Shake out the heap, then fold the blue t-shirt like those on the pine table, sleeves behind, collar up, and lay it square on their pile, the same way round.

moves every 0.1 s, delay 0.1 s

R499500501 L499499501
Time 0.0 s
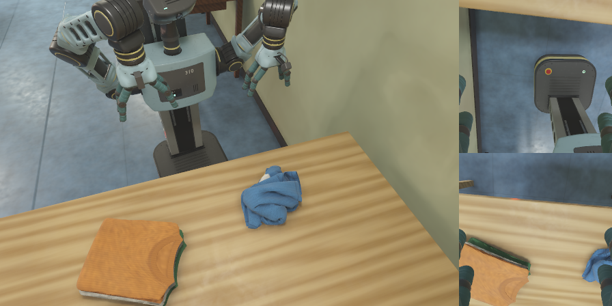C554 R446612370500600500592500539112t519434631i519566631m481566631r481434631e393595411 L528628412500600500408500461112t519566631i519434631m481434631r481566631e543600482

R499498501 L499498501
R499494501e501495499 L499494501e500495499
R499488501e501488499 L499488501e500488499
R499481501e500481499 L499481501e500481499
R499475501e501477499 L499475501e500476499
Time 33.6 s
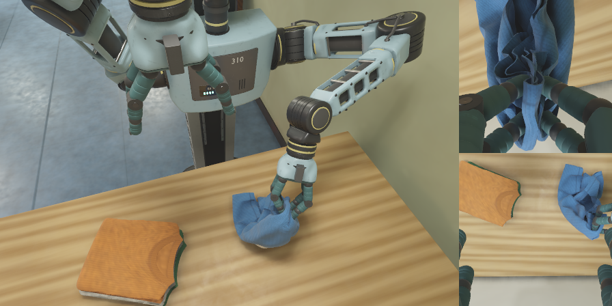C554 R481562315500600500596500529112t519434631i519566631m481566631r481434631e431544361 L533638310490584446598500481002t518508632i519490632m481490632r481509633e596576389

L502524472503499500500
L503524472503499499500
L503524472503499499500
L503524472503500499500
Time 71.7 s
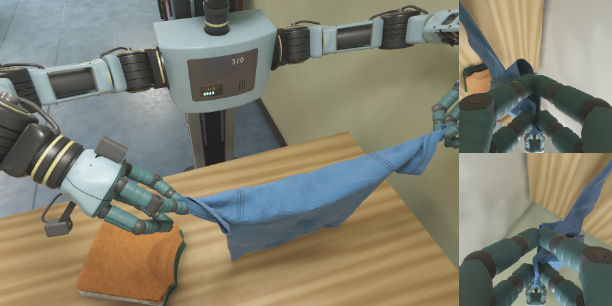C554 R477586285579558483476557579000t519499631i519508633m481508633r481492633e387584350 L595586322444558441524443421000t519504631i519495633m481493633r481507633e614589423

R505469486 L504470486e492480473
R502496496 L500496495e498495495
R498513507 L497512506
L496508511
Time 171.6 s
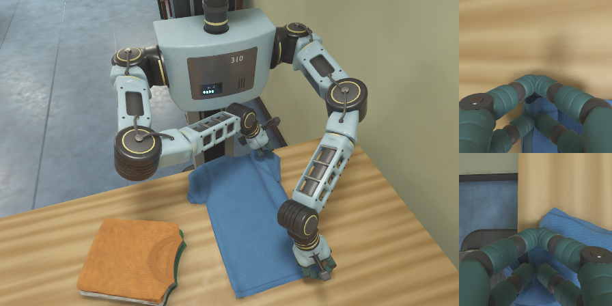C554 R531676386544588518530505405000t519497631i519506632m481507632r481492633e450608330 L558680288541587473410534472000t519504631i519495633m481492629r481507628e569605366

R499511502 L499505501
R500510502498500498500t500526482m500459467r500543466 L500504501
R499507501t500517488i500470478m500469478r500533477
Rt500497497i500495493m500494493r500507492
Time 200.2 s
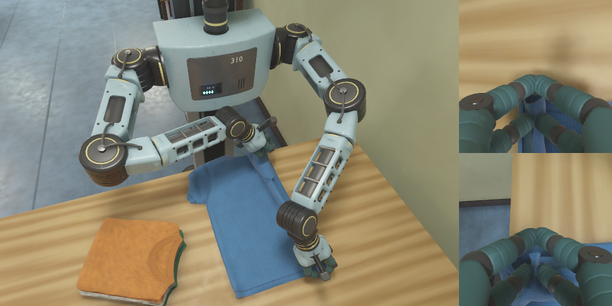C554 R531663378556579525529510405000t519496631i519505633m481507632r481492633e434612328 L560680289544586474411537472000t519504631i519495633m481492629r481507628e569605366

R530483511497500501500 L505496503499501502500
R530484511497500501500 L505496503
R526492510497500500500 L505497502499500501500
R522500509497500499500 L504498502
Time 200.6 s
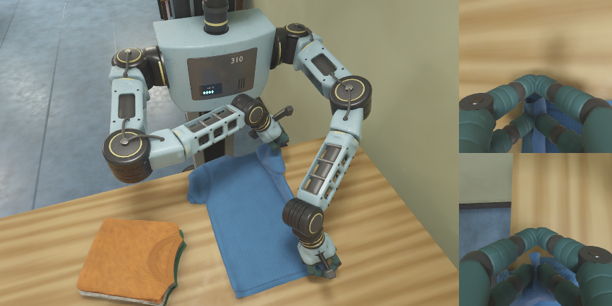C554 R542658382555581522529507405000t519496631i519505633m481507632r481492633e447609329 L562679289542587474410535473000t519504631i519495633m481492629r481507628e572603367

R519506507497500498500
R517508507497500498500 L502499502
R517509507497500499500 L502500502
R515509507497500499500 L502500502
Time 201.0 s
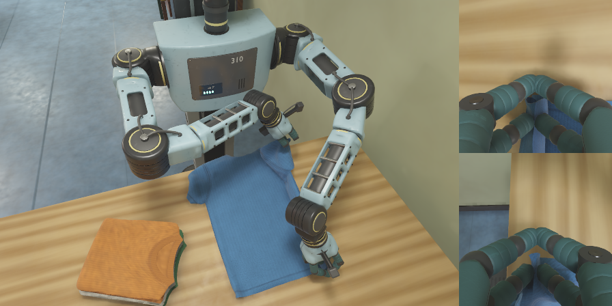C554 R549659384555581520530503405000t519496631i519505633m481507632r481492633e455609331 L563679289541587473410534472000t519504631i519495633m481492629r481507628e573603368

R505508503499500499500 L500500501
R492506499501500499500 L498500501
R483504495502500498500 L495500500
R479504494503500498500 L494500500
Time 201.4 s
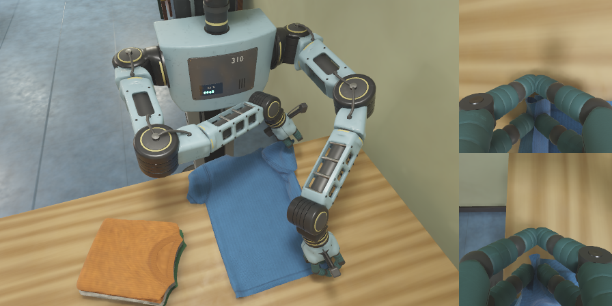C554 R552662385556581518530501404000t519496631i519505633m481507632r481492633e458610332 L564679290541587473410534472000t519504631i519495633m481492629r481507628e574603368

R478504494503500499500 L495500500
R479505494504500499500 L496500500
R478509494504500500500 L496501500
R477513493504500500500 L495501499501500499500
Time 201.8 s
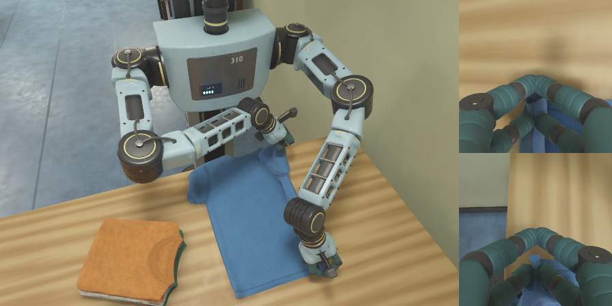C554 R545663383558579521529504405000t519496631i519505633m481507632r481492633e450612330 L562679289542587474410534472000t519504631i519495633m481492629r481507628e573604367

R475515493504500499500 L495502499501500498500
R475515492504500499500 L494502499
R475515493504500499500 L495502500500500498500
R476515493504500500500 L495502500500500498500
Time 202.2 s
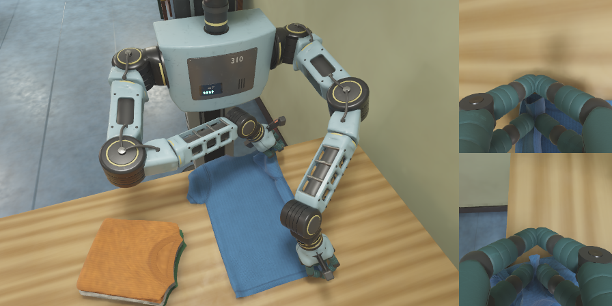C554 R537668380559577525529509405000t519496631i519505633m481507632r481492633e439615329 L561680289543587474411536472000t519504631i519495633m481492629r481507628e570605366

R478516494504500501500e475502501 L495502500
R482516495504500501500 L496502500
R484516495503500501500 L496502500
R485516496502500501500 L496503500
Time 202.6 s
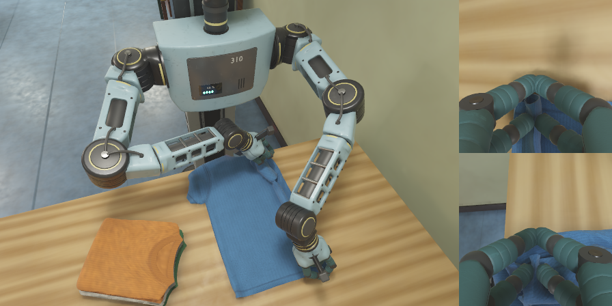C554 R530673378559576529529513405000t519496631i519505633m481507632r481492633e430617329 L559681288544586475411537472000t519504631i519495633m481492629r481507628e568605366

R485515496502500501500 L496503500
R486514496502500501500 L496502500
R490510498502500501500
hold
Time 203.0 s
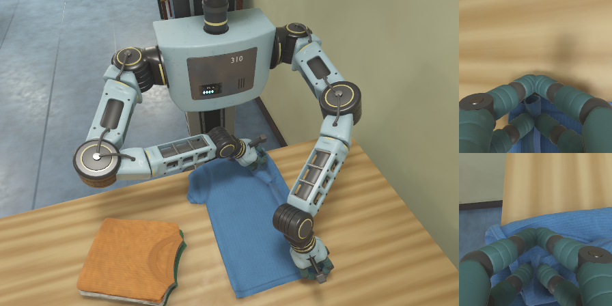C554 R525678376558575531529516406000t519496631i519505633m481507632r481492633e425619330 L558682288544586475411537472000t519504631i519495633m481492629r481507628e566606365

hold
hold
R500500501
hold
hold
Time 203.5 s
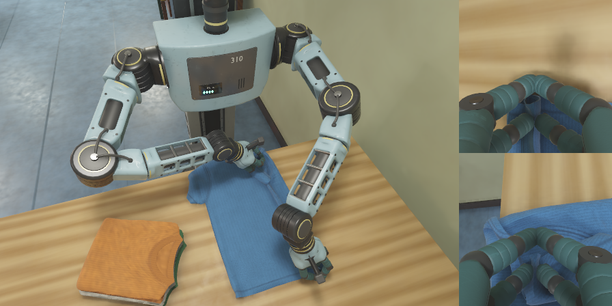C554 R523680376557575532529517406000t519496631i519505633m481507632r481492633e423619330 L557683288544586475411537472000t519504631i519495633m481492629r481507628e566607365

hold
R497501500 L498500500
R495502500t500527481m500459467 L496500500t500473482i500540466m500532478r500470478
R495501500t500517489i500470478m500470479r500531479 L495500500t500483489i500529478m500523486r500479487
Rt500496497i500496493m500495494r500506493 L496499500t500503497i500504493m500503498r500499498
Rt500483500i500517498m500515499r500486498 Lt500517500i500484498m500487502r500514503
